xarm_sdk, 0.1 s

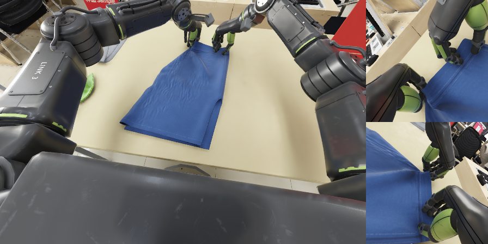R 657 -69 22, 0 1 -100, 47 89 1, 20, tips 15 30 124, 21 65 126, 4 64 125, -13 65 122, -28 67 109. L 666 50 19, 0 -1 -100, -94 34 0, 0, tips 5 -56 116, 21 -42 120, 4 -64 128, -12 -50 121, -28 -53 109. Base. Head 9 63. Camera 85 9 428, 45 7 -89, 15 -99 0
right.set_servo_cartesian([656.6, -69.4, 21.7, 179.6, -0.4, 152.3])
right.set_gripper_position(174)
right.move_thumb(15.0, 30.1, 124.3)
right.move_index(20.6, 65.1, 125.5)
right.move_middle(4.3, 64.4, 125.1)
right.move_ring(-12.7, 64.6, 121.9)
right.move_little(-28.0, 67.4, 109.5)
left.set_servo_cartesian([665.7, 49.8, 18.7, -179.8, -0.6, -109.8])
left.set_gripper_position(0)
left.move_thumb(4.9, -56.1, 116.5)
left.move_index(20.5, -41.5, 120.2)
left.move_middle(3.5, -64.1, 127.7)
left.move_ring(-12.2, -50.2, 121.4)
left.move_little(-27.6, -52.6, 108.9)
base.move(0.0, 0.0, 0.0)
head.move(8.5, 63.1)

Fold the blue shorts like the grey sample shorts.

right.set_servo_cartesian([657.3, -76.4, 20.4, 180.0, -0.2, 152.7])
right.set_gripper_position(178)
right.move_thumb(14.6, 29.1, 124.5)
right.move_index(20.6, 64.7, 125.5)
right.move_middle(4.3, 64.3, 125.1)
right.move_ring(-12.7, 64.5, 121.9)
right.move_little(-27.9, 67.2, 109.5)
left.set_servo_cartesian([664.7, 50.4, 12.7, -180.3, -0.6, -109.7])
left.move_thumb(18.9, -73.3, 107.0)
left.move_index(19.2, -35.2, 116.4)
left.move_middle(4.7, -46.8, 120.4)
left.move_ring(-12.2, -50.1, 121.4)
left.move_little(-27.5, -53.0, 109.0)
base.move(-0.1, 0.0, 0.0)
